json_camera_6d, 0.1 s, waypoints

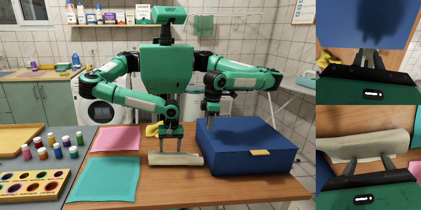R 57 209 881, -1 92 38, -100 1 -6, 70. L 230 90 833, 0 92 40, -8 40 -91, 30. Base. Camera 1391, 0 -92 -39
{"right": {"position": [0.057, 0.209, 0.881], "rotation": [0.062, 0.382, -0.922, -0.998, 0.015, -0.060], "gripper": 0.070}, "left": {"position": [0.230, 0.090, 0.833], "rotation": [0.997, 0.034, -0.071, -0.079, 0.400, -0.913], "gripper": 0.030}, "base": [0.000, 0.000, 0.000]}

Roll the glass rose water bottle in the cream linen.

{"right": {"position": [0.055, 0.219, 0.894], "rotation": [0.070, 0.394, -0.917, -0.998, 0.035, -0.061], "gripper": 0.070}, "left": {"position": [0.229, 0.091, 0.832], "rotation": [0.997, 0.034, -0.071, -0.079, 0.401, -0.912], "gripper": 0.030}, "base": [0.000, 0.000, 0.000]}
